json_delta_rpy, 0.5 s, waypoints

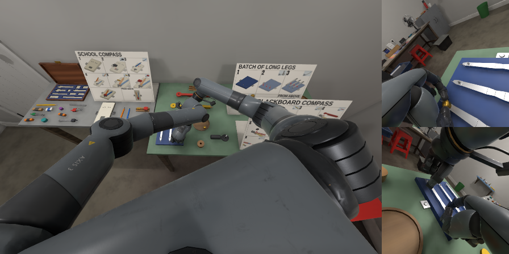R 516 -181 20, -2 15 -99, -13 98 15, 0, tips 35 77 94, 30 110 121, 6 40 65, -13 38 59. L 401 -81 23, -1 0 -100, 52 -85 -1, 3, tips 17 -31 107, 25 -57 109, 6 -45 64, -14 -43 57. Base. Head -24 61. Camera 108 -26 696, 44 -19 -88, -40 -92 0

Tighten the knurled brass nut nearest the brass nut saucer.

{"right": {"position": {"x": 0.3, "y": -1.4, "z": -2.6}, "rotation": {"roll": -0.7, "pitch": 0.0, "yaw": 0.0}, "thumb": {"thumb_x": 0.0, "thumb_y": -0.2, "thumb_z": 0.2}, "index": {"index_x": 0.0, "index_y": -5.2, "index_z": 1.6}, "middle": {"middle_x": 0.0, "middle_y": -0.6, "middle_z": 0.0}, "ring": {"ring_x": 0.3, "ring_y": 0.0, "ring_z": -0.1}}, "left": {"position": {"x": 0.2, "y": -0.7, "z": -1.3}, "rotation": {"roll": -0.1, "pitch": -0.1, "yaw": -0.8}, "grip": 0.01, "thumb": {"thumb_x": 0.0, "thumb_y": -4.0, "thumb_z": -1.0}, "index": {"index_x": 0.0, "index_y": 4.0, "index_z": -2.1}, "middle": {"middle_x": 0.0, "middle_y": 0.0, "middle_z": -0.1}, "ring": {"ring_x": 0.2, "ring_y": 0.3, "ring_z": 0.5}}, "base": {"forward": 0.0, "left": 0.1, "turn_left": 0.0}}
